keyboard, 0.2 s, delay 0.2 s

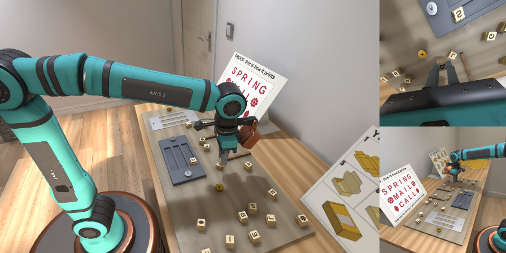R 102 502 507, 0 100 0, -11 0 99, 19. Camera 1419, -1 58 81, 100 2 0

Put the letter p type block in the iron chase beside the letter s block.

> a24 w16 q22 x6
